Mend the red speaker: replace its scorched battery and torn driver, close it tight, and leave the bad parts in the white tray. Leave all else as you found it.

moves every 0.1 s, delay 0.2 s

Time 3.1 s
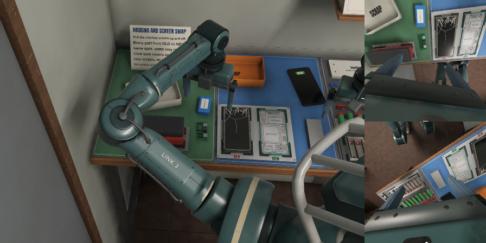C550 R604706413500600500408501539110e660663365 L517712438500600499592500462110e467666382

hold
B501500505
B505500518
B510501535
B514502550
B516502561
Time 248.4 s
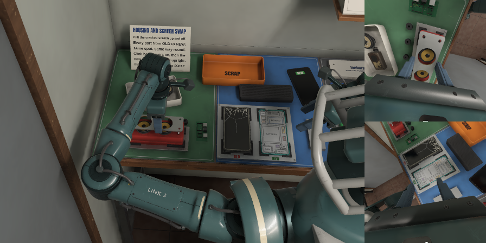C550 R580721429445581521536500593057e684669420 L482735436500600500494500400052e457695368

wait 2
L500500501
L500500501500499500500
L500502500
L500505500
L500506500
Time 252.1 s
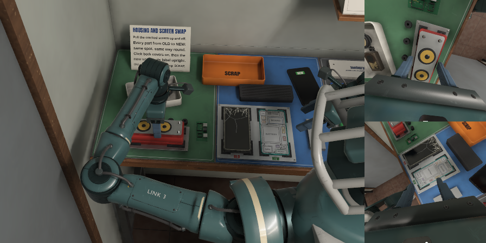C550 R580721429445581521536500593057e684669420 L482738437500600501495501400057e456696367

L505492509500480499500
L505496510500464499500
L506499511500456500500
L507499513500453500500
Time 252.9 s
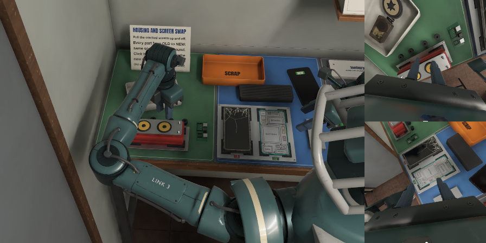C550 R580721429446581521536500593057e684669420 L487734447500600500581500442027e461693377

L506507512500465500500
L506512511501478500500
L504518507500489500500
L501521502
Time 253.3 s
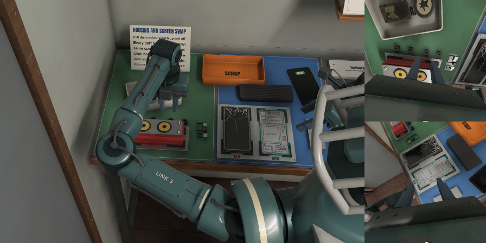C550 R580721429445581521536500593057e684669420 L490737452500600500600500491027e463694382

L499520500e499504499
L500515500
L500510500
L500507499
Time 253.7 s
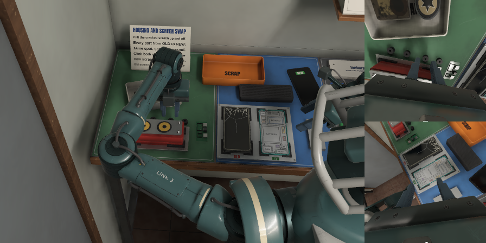C550 R580721429445581521536500593057e684669420 L490745452500600500600500494027e463696383

hold
hold
hold
L500503500
L500507500
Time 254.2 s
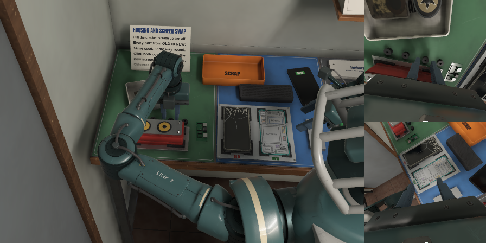C550 R580721429445581521536500593057e684669420 L490747452500600500600500494027e463697382

L500510500
L500510500
L500509500
L500507500
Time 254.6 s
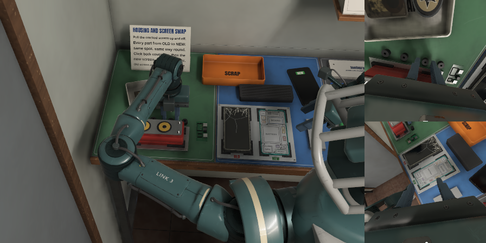C550 R580721429445581521536500593057e684669420 L490751452500600500600500494027e463698382

hold
hold
L500500500501500500484
hold
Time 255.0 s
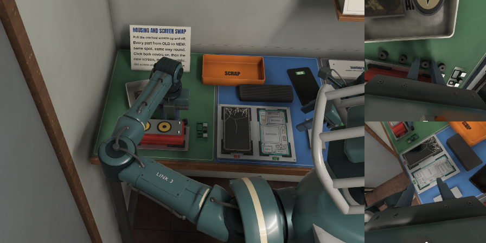C550 R580721429445581521536500593057e684669420 L490753452500600500600500494027e463699382

L500500500500500500500
hold
hold
hold
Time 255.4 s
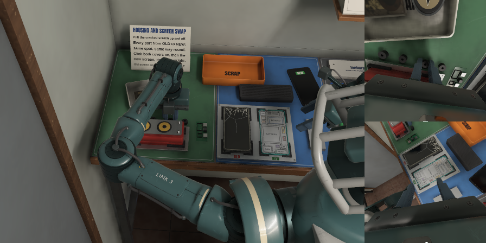C550 R580721429445581521536500593057e684669420 L490753452500600500600500494017e463699382

L500499500500500500490
L500497500
L500495500
L500493500
L500490500
L500487500
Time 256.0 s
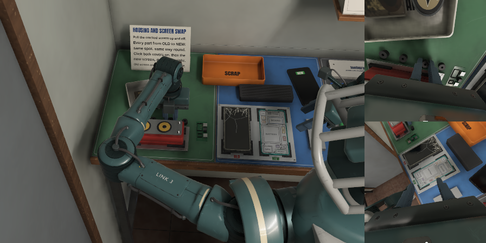C550 R580721429445581521536500593057e684669420 L490751452500600500600500494016e463698382

L501482499500498500500
L501477498500493500500
L503474495500481500500
L505476491500468500500e499488496
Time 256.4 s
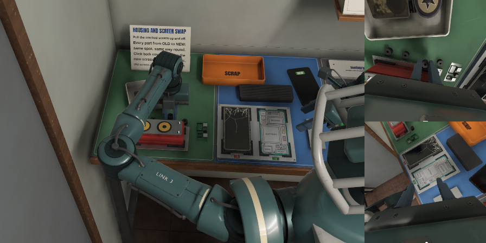C550 R580721429445581521536500593057e684669420 L490744452500600501600500496016e463696382

L505484491500459500500e498489494
L504492492500454499500
L504497493500452499500
L504498492500451499500
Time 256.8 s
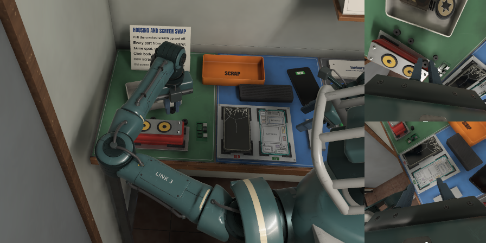C550 R580721429445581521536500593057e684669420 L492736449499600501589500545016e462692380

L505498491500451499500
L505498491500452499500
L505498491500452500500e498496495
L505498491500452500500e498496495
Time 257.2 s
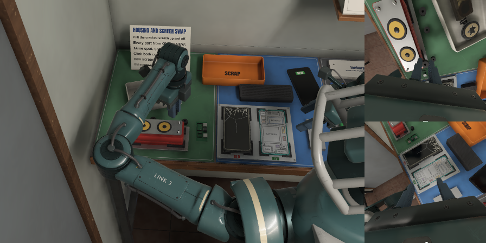C550 R580721429445581521536500593057e684669420 L494735445500600500537500593016e461692378

L505498492500454499500e498497495
L504499494500459499500
L503501495500470500500
L503502495500481500500
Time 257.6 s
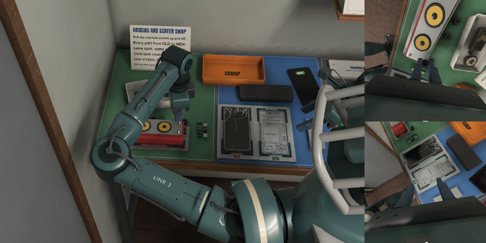C550 R580721429445581521536500593057e684669420 L496734441500600500468500595016e461691376

L501502497500490500500
hold
hold
hold
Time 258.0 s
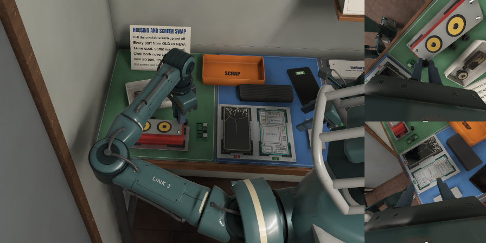C550 R580721429445581521536500593057e684669420 L497734440500600500446500584016e460691376

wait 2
L501501501
L501503501
L500505500
L500506500
L500505500
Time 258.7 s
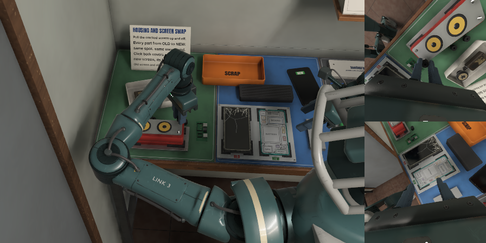C550 R580721429445581521536500593057e684669420 L497736440500600500446500584016e460692376

L500505500
L500506500
L500507500
L500501501500500500500
L500501500
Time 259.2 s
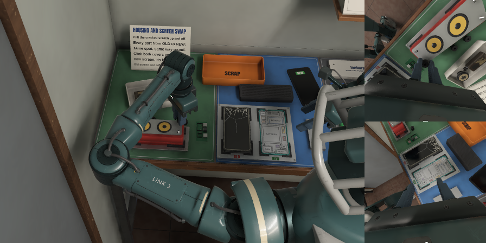C550 R580721429445581521536500593057e684669420 L497736440499600500446499584016e460692376

hold
hold
hold
L499501500
hold
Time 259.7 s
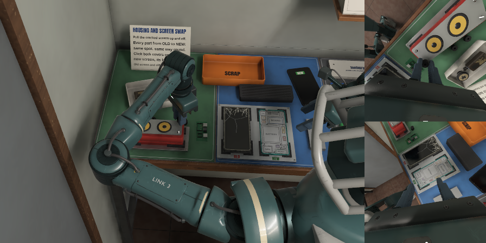C550 R580721429445581521536500593057e684669420 L497736440499600501446499584016e460692376

L499502499499500499500
L498503497
L499503498
L501502501
L501500502
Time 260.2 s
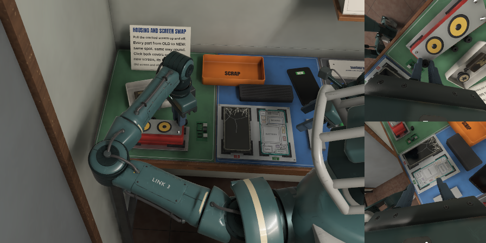C550 R580721429445581521536500593057e684669420 L497737439500600500446500584016e460692375

L500500503
L498499502
L497500500
L498500499
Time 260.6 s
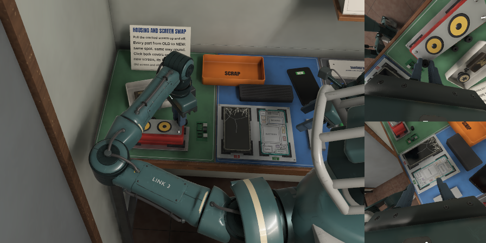C550 R580721429445581521536500593057e684669420 L497737440500600499446501584016e460692376

L500500500
L500501500
L500503500
L500504500
